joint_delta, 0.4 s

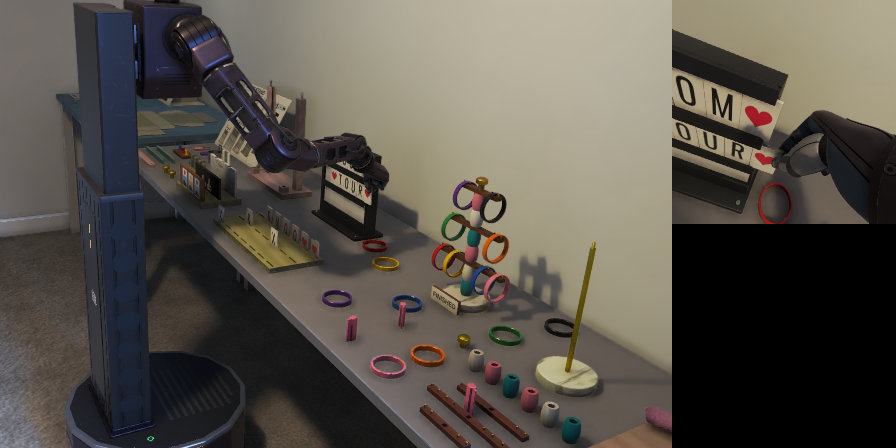R joints 26 34 -32 81 37 -43 36, 576 -187 151, 12 37 -92, 99 -14 7, 0, tips 13 34 105, 14 46 106, 5 38 55, -8 35 49, -18 34 44. Torso joints 784. Base. Camera -499 -1739 738, 49 80 -35, 86 -51 6

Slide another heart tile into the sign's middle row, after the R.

R498477499509465487523501t501508497i502492497m500499500r500501500l500500500
